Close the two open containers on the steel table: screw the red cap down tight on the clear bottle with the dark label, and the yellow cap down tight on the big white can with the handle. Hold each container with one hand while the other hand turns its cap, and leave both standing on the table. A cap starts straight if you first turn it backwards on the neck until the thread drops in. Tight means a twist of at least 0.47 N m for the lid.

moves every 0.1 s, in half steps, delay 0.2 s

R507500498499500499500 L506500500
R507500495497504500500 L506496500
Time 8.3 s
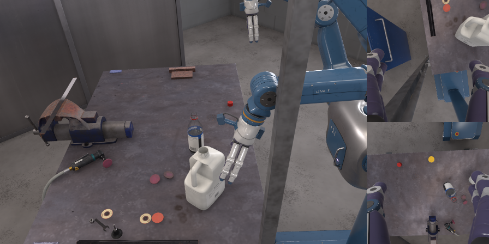C538 R559640582506600500498500400126t500425646i512574647m488574647e629615554 L516657406466594501524508597126t500575645i512426647m488426647e623605403

R500512489496506499500
R493528478491512495500 L503498500
R485544467486518492500
R476560456480524492500 L503500500
R470570450478530491500
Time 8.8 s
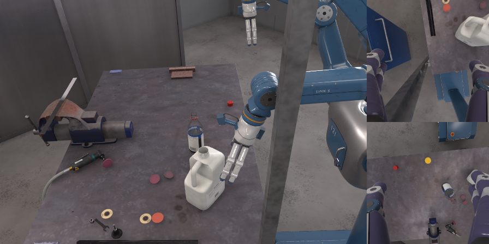C538 R556646576510599491487493401126t500425646i512574647m488574647e627616555 L516656406466594501524508597126t500575645i512426647m488426647e623605403

R471578449477532490500
R470578450476534491500
R468578452476534491500
R468580452476534491500
R468582452476534491500
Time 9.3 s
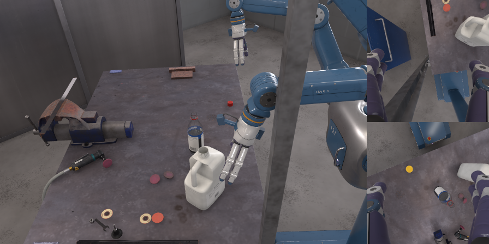C538 R547665563514594470460477411126t500425646i512574647m488574647e622620558 L516656406466594501524508597126t500575645i512426647m488426647e623605403

R470580453476534494500
R470580450476536494500
R471576452474536493500
R471578449473536491500
R472578447474536493500
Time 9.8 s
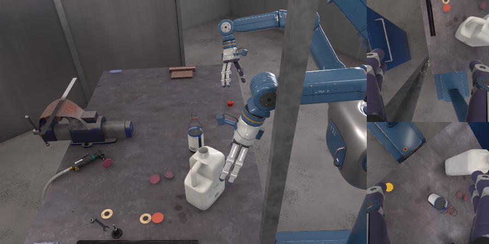C538 R537687548509584446433465435126t500425646i512574647m488574647e616626563 L516656406466594501524508597126t500575645i512426647m488426647e623605403

R471576446473538491500
R472576444471540490500
R475572442471540490500
R476572440471540487500
R479572440470542486500
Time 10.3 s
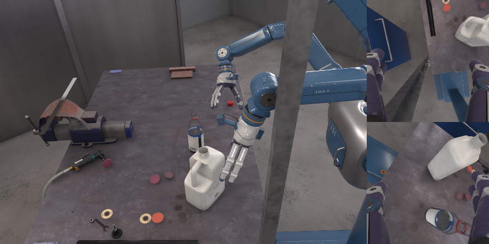C538 R528707532495567426412461471126t500425646i512574647m488574647e609633566 L516656406466594501524508597126t500575645i512426647m488426647e623605403

R480574436468546484500
R483574436470548483500
R488576437471548479500
R491576440474548478500
R493578442476550478500
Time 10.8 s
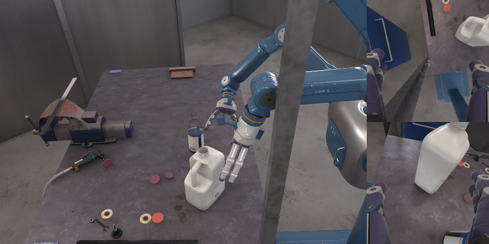C538 R521727514473548416404477518126t500425646i512574647m488574647e599640564 L516656406466594501524508597126t500575645i512426647m488426647e623605403

R497574451482550481500
R500564462487544485500
R500550476491534489500
R501534487495522493500
R504518496498514496500
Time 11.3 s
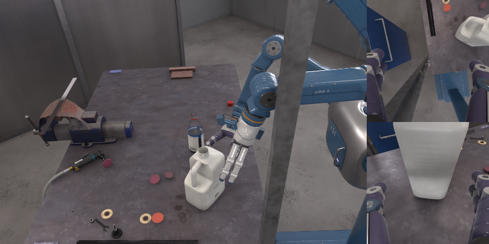C538 R518745501449542425417498556126t500425646i512574647m488574647e586646554 L516657406466594501524508597126t500575645i512426647m488426647e623605403

R506504500
hold
hold
hold
hold
hold
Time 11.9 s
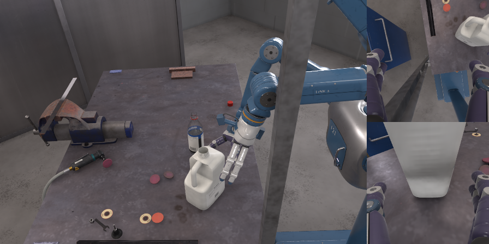C538 R518748500445542428421500561126t500425646i512574647m488574647e584647552 L516656406466594501524508597126t500575645i512426647m488426647e623605403

R506498505
hold
hold
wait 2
R500502497
R495506490
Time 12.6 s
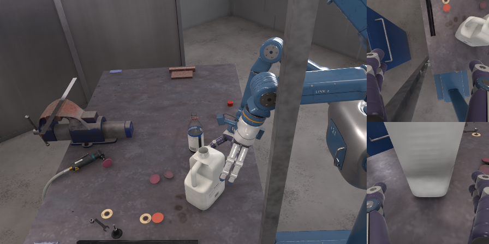C538 R519748501445542428421500561126t500425646i512574647m488574647e584647552 L516656406466594501524508597126t500575645i512426647m488426647e623605403

R488510481501502501500
R482514472500504500500
R478518468
R476516467
R478514468
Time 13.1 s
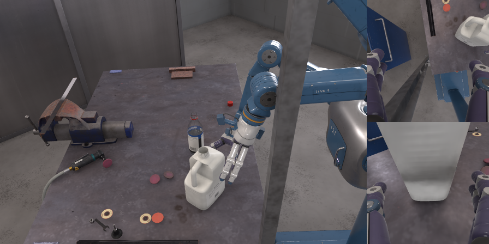C538 R515751496444542429421501562126t500425646i512574647m488574647e578649541 L516656406466594501524508597126t500575645i512426647m488426647e623605403

R480510471
R485508475
R488506478
R491504483
R495502490
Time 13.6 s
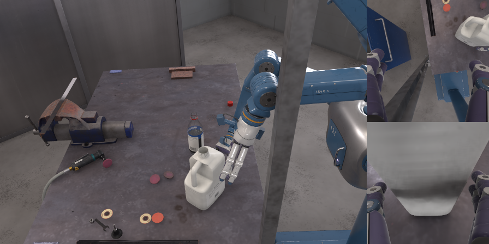C538 R508754487444542429422501562126t500425646i512574647m488574647e572652529 L516656406466594501524508597126t500575645i512426647m488426647e623605403

hold
hold
hold
Rt500512500i500488500m500488500
hold
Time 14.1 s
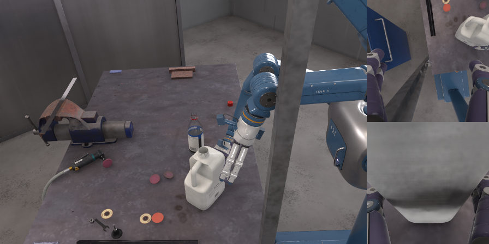C538 R507755486444542429422501562126t500425646i512574647m488574647e572653528 L516656406466594501524508597126t500575645i512426647m488426647e623605403

Rt500511500i500489500m500489500
Rt500506499i500490499m500490499
Rt500509503i500492502m500492502
Rt500525504i500481503m500482503
Rt500538503i500473503m500473503
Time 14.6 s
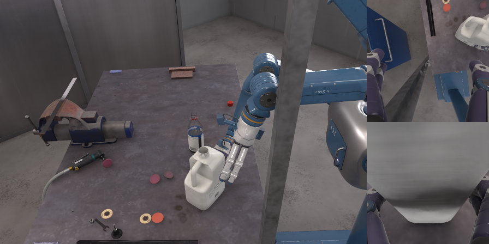C538 R506755486444542429422500562111t500434645i512562646m488562646e572653528 L516657406466594501524508597126t500575645i512426647m488426647e623605403

Ri500472502
Rt500540499i500468501m500469501
Rt500539499
hold
Rm500468500
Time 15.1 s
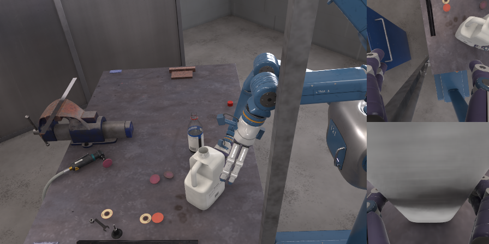C538 R507755486444542429422501562108t500437646i512562647m488562647e572653528 L516656406466594501524508597126t500575645i512426647m488426647e623605403

hold
R499498499
R493498496
R480498492
R467498489
R454498485
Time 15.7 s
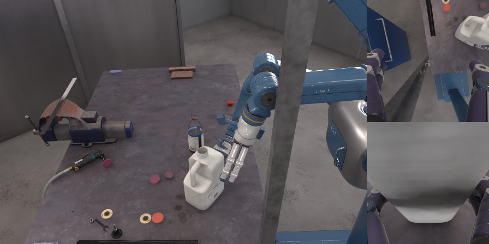C538 R504755485444542429421500562108t500437646i512562647m488562647e571654526 L517656406466594501524508597126t500575645i512426647m488426647e623605403

R447498481
R443498480
R440498480
R443498480
R444498481
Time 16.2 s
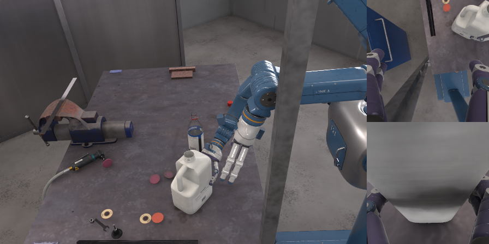C538 R489755480444542428421501562108t500437646i512562647m488562647e568660520 L517656406466594501524508597126t500575645i512426647m488426647e623605403

R448498482
R453498483
R467498486
R480496489
R491496495
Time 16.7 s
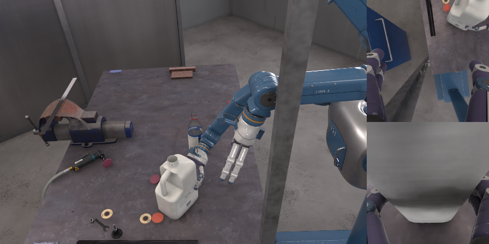C538 R475755475444542429421501562108t500437646i512562647m488562647e566668516 L516656406466594501524508597126t500575645i512426647m488426647e623605403

hold
hold
hold
hold
hold
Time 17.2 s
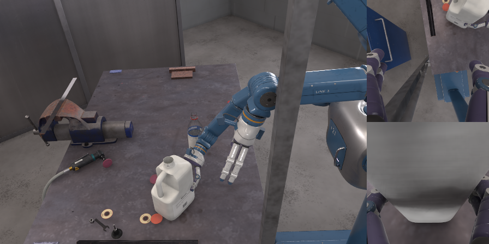C538 R473755475444542429421500562108t500437646i512562647m488562647e566670515 L516656406466594501524508597126t500575645i512426647m488426647e623605403

hold
hold
hold
Rt500531501i500474501m500474501
Rt500512502i500490502m500490502
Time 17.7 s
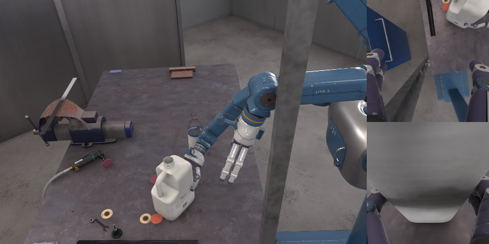C538 R473755475444542429421500562108t500437646i512562647m488562647e566670515 L516656406466594501524508597126t500575645i512426647m488426647e623605403

Rt500499500i500501500m500501500
Rt500497500i500503500m500503500
Rt500496500i500505500m500505500
Rt500492501i500510500m500512500
Rt500492500m500510500
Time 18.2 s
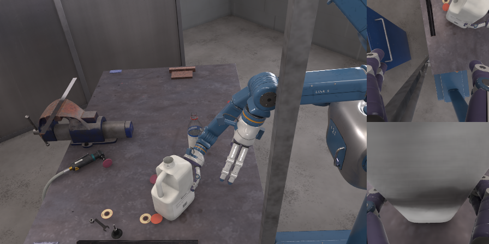C538 R472755475444542429422500562115t500432646i512565647m488565647e566670515 L516656406466594501524508597126t500575645i512426647m488426647e623605403

Rt500494499
Rt500498499
Rm500499500
hold
R511496500
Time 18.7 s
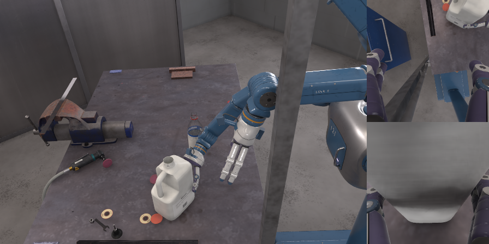C538 R472755475444542429422500562126t500424645i512574647m488574647e566670515 L516656406466594501524508597126t500575645i512426647m488426647e623605403

R513496504
R519492515
R528486526
R537480537503496503500
R543472545509492505500
R542460552519484509500
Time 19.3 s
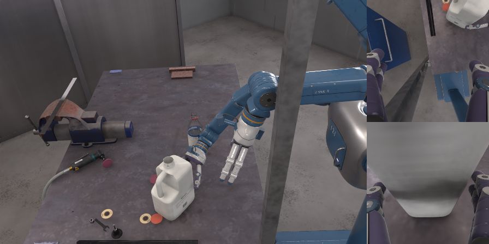C538 R477753481444542429421499562126t500424645i512574647m488574647e567665519 L516657406466594501524508597126t500575645i512426647m488426647e623605403

R536448555529474516500
R526438554541462527500
R516432550550454535500
R503430547554448539500
R493430543555446540500
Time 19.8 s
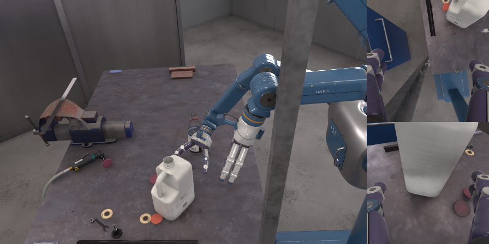C538 R484741493452552429412472539126t500424645i512574647m488574647e574650530 L516656406466594501524508597126t500575645i512426647m488426647e623605403

R487434540553446540500
R485438537553444540500
R482442538554444539500
R485444537552446535500
R492454539552446529500
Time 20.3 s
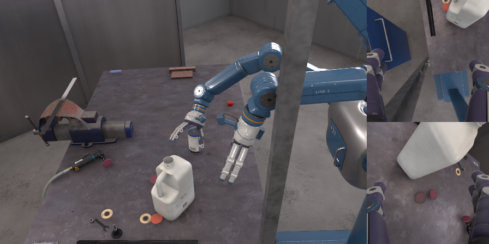C538 R480724505464569437428437472126t500424645i512574647m488574647e577644532 L516656406466594501524508597126t500575645i512426647m488426647e623605403

R502462540551446525500
R510466545549448518500
R520470552549448515500
R535478559548450509500
R545482566547452502500
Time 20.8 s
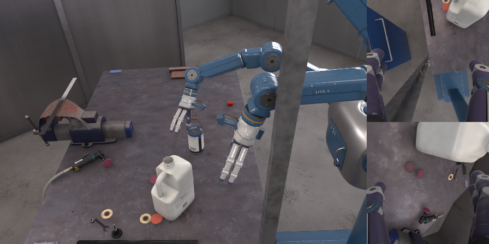C538 R477710519471587461479454414126t500424645i512574647m488574647e578642530 L516657406466594501524508597126t500575645i512426647m488426647e623605403

R555482573544454500500
R565486577541456494500
R568490571534462493500
R565496560527470492500
R554502542519478491500
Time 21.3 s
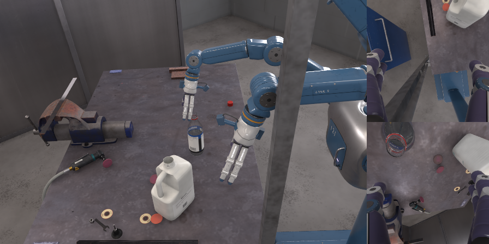C538 R484702538477596485518489402126t500424645i512574647m488574647e584635534 L516656406466594501524508597126t500575645i512426647m488426647e623605403

R539504523511488491500
R526506510505494494500
hold
hold
hold
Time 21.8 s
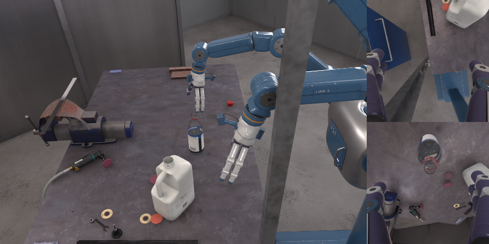C538 R492701547482598494532500405126t500424645i512574647m488574647e587632536 L516656406466594501524508597126t500575645i512426647m488426647e623605403

hold
hold
hold
R507498498
hold
hold
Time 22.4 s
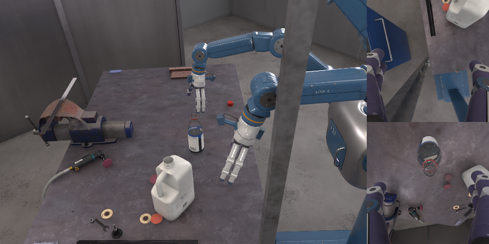C538 R493702546483598494532500405126t500424645i512574647m488574647e587632536 L516656406466594501524508597126t500575645i512426647m488426647e623605403

hold
R507508501t500511501i500490500m500490500
R506518500t500513501i500488500m500488500
R506530497t500512499i500490499m500489499
R504540496t500508499i500491499m500490499
R503548497t500506499i500490499m500489499
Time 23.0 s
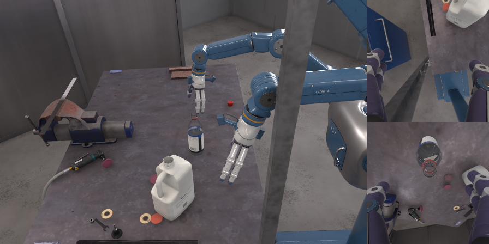C538 R492705546483598494532500405112t500435646i512563647m488564647e586633535 L516656406466594501524508597126t500575645i512426647m488426647e623605403

R503550497t500506500i500489500m500488500
R504542498t500506500i500488500m500488500
R504530498t500507500i500488500m500487500
R506518500t500507500i500488500m500488500
R507510501t500508500i500488500m500488500
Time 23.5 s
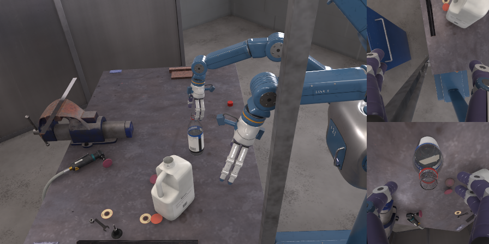C538 R491718545483598494532500405084t500446646i512547647m488546646e583636535 L516657406466594501524508597126t500575645i512426647m488426647e623605403

Rt500509500i500489500m500495500
R507500501t500509500i500495500m500495500
Rt500509500i500496500m500496500
Rt500511500
Rt500507499i500492499m500493499
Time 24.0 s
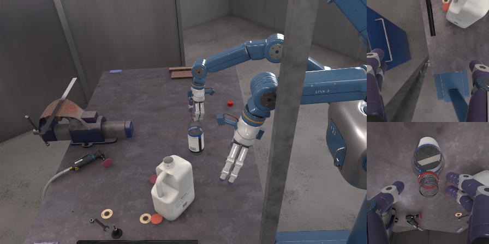C538 R491719545483598494532500405062t500457646i512535647m488536646e583637536 L516656406466594501524508597126t500575645i512426647m488426647e623605403

Rt500508500i500490500m500490500
Rt500512500i500488500m500488500
Rt500512500i500489500m500489500
Rt500512500i500488500m500489500
Rt500512500i500495500m500491500
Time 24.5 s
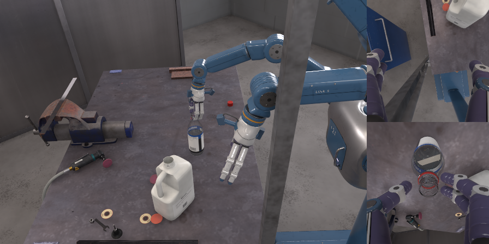C538 R491719545483598494532500405036t500471645i512524647m488524646e583637536 L516656406466594501524508597126t500575645i512426647m488426647e623605403

Rt500510500i500495500m500496500
Rt500502499i500497499
Rt500513494i500487495m500489495
Rt500524487i500478490m500479490
Rt500531483i500474488m500475488
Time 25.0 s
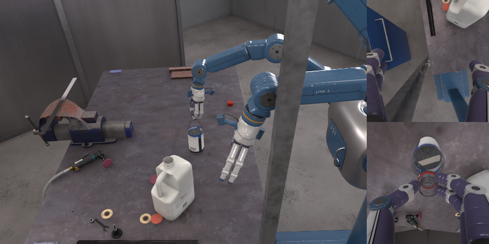C538 R491719545483598494532500405022t500479646i512518647m488518647e583637536 L516656406466594501524508597126t500575645i512426647m488426647e623605403

hold
Rt500530483i500474488m500475489
hold
Rt500530484
hold
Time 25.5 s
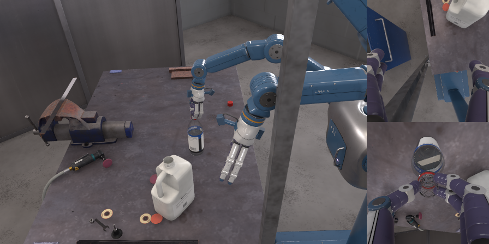C538 R491719545483598494532500405018t500482645i512517646m488516646e583637536 L516656406466594501524508597126t500575645i512426647m488426647e623605403

hold
hold
R507494501
hold
hold
R508490500
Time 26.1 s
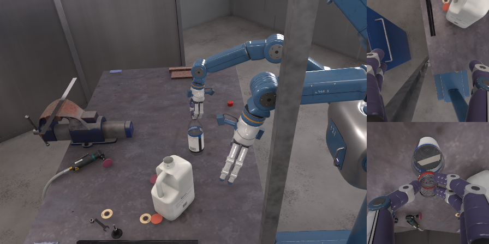C538 R491719545483598494532499405018t500482645i512517646m488516646e583637536 L516657406466594501524508597126t500575645i512426647m488426647e623605403

R511486497
R514480485
R517480472
R524480457
R529484442
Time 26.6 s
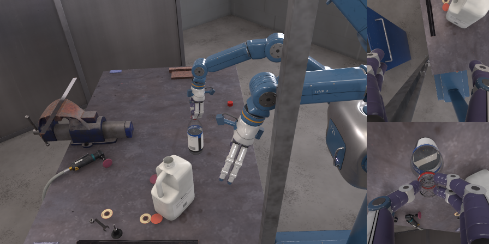C538 R492717542483598494532500405018t500482645i512517646m488516646e584634534 L516657406466594501524508597126t500575645i512426647m488426647e623605403

R530488432
R531492428
R531494428499500501500
R531496431
R529498439
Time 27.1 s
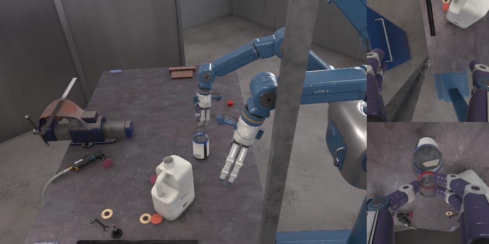C538 R499716524482598494532500405018t500482645i512517646m488516646e590626523 L516657406466594501524508597126t500575645i512426647m488426647e623605403

R524500451
R518506465
R512508481
R507506493
R506502497
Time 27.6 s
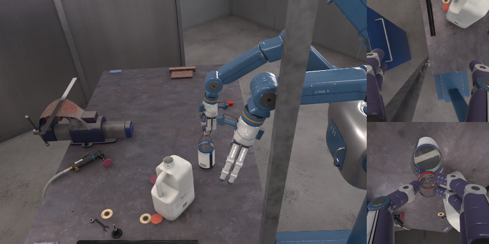C538 R503718512482598494532500405018t500482645i512517646m488516646e592623514 L516657406466594501524508597126t500575645i512426647m488426647e623605403

R506498500
hold
hold
hold
hold
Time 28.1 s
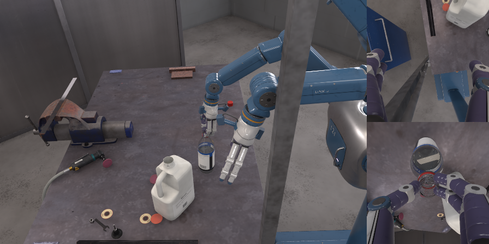C538 R503719512482598494532500405018t500482645i512517646m488516646e591624514 L516657406466594501524508597126t500575645i512426647m488426647e623605403

hold
R506498500t500516494i500486495m500486495 L503504508503504500500t500488500i500512500m500512500
Rt500501500i500499500m500499500 L498512520504508501500
Rt500498500i500502500m500502500 L493524537509514502500t500489500i500511500m500511500
R506496500t500496500i500504500m500504500 L489538556514520502500t500496500i500500501m500500501
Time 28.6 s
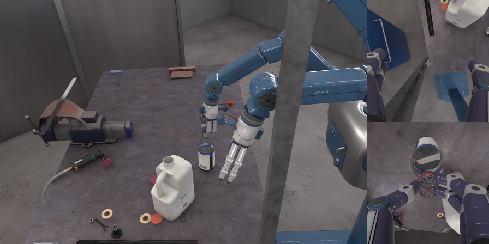C538 R503719512482598494532500405019t500481645i512517646m488517646e591624514 L516658408466594504527506596114t500566646i512435647m488435647e622605403

R506488500t500490500i500511500m500512500 L489550571518524501500t500488503i500509502m500509502
R507478501t500481500i500519500m500521500 L490560581520528502500t500501500i500503500m500503500
R510464507500502500500t500480499i500515500m500516500 L496566581520532502500t500500499i500501499m500501499
R513456518499504499500t500490500m500509500 L502570578521532501500t500503498
R519456539497508497500t500499500 L507570575520532499500t500487501i500508501m500508501
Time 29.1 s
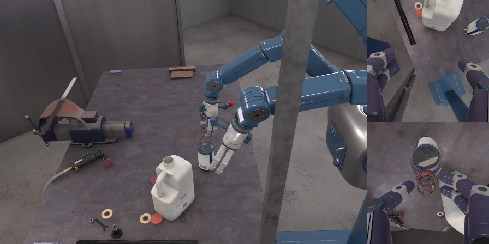C538 R504715513482598494531500405053t500463645i512533647m488534647e593622514 L512673428468591525549493587101t500560647i512442648m488442648e616607409

R524464560496512499500 L510574575520532499500t500499499i500501499m500501499
R529476581494518497500t500503500 L512580576521532498500t500491501i500508501m500508501
R532490595494522495500 L514582573523534499500t500506499i500496499m500496499
R532502601497522494500 L517580570523534502500t500505499i500497499m500497499
R534510602498524493500 L518584569524534503500
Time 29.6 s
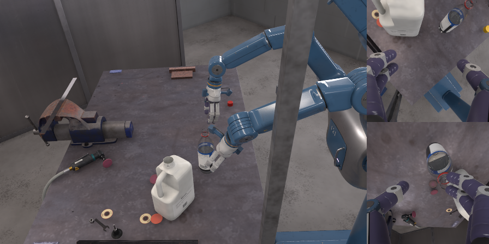C538 R509707530484598491519494402057t500462645i512536646m488536647e600619530 L513693448481585549571478567091t500554647i512445648m488445648e606613416

R535516601500524494500 L518584569527532506500
R534522602501524493500 L514584570530532509500
R534530602503526494500 L511584570532532513500
R532536598504526496500 L507582572535530516500
R534538596505524494500 L500580571538526518500
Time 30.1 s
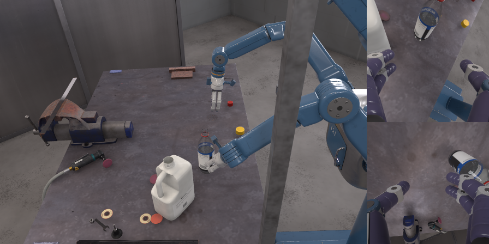C538 R516713557487599492497491400056t500463645i512536646m488536647e605625552 L516716467493570571589472536101t500560645i512441646m488441646e590625423

R534540596505526494500 L493582570541524524500
R533542593505526494500 L483582566542518528500
R533544593505526494500 L475582559542512531500
R535546595507526495500 L472576551539508531500
R538546592508526497500 L473562538535504527500
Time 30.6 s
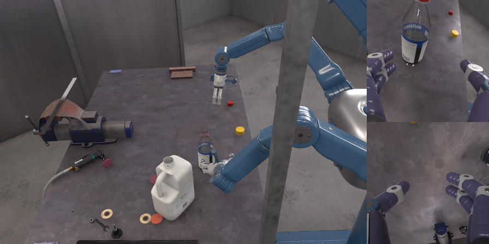C538 R523724581489599497475494403056t500463645i512536646m488536647e608636568 L511738485497540592598485509102t500560645i512441646m488441646e571652425

R539544590508526497500 L482542522525500520500
R542542590508526497500 L491526510516498512500
R546540592507526498500 L499510504
R547540590506524500500 L504500501503498503500
R550538590506526500500
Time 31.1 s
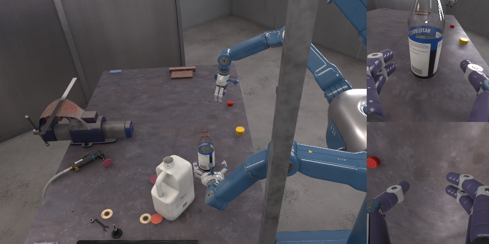C538 R530737606491600504454499411056t500463645i512536646m488536647e611647578 L504749491494521598600499506102t500560645i512441646m488441646e565674423

R553536590506526500500
R554530588506526503500
R556526584507524504500
R555520576504522504500
R549514565504518504500
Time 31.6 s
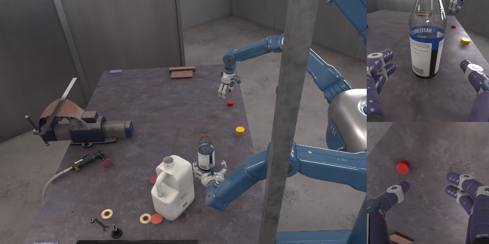C538 R540748630491599509435501424056t500463645i512536646m488536647e614659585 L504749491493521598600500507102t500560645i512441646m488441646e565674423

R540508545504514504500
R529500524503510503500
R522496509
hold
hold
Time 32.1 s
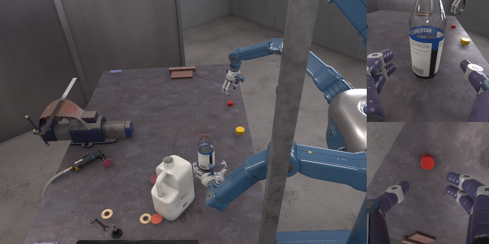C538 R546751642488599512427500432056t500463645i512536646m488536647e616664587 L504749491493521598600500507102t500560645i512441646m488441646e565674423

hold
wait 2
L510494501
R515494492
hold
hold
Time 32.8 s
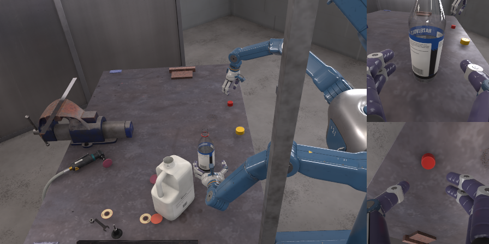C538 R546752642489599512427500431056t500463645i512536646m488536647e616664587 L505748491493521598600500507102t500560645i512441646m488441646e565673424

hold
R517500494t500505500i500495500m500495500 L506496508t500494500i500503500m500503500
R517510494 L504496517t500487501i500508501m500508501
R515526495t500501500i500499500m500499500 L503498530t500493501i500504501m500504501
R514538497t500508499i500494499m500494499 L502500540t500488501i500509501m500509501
R515546495t500501500i500499500m500499500 L502500545t500503500i500502500m500502500
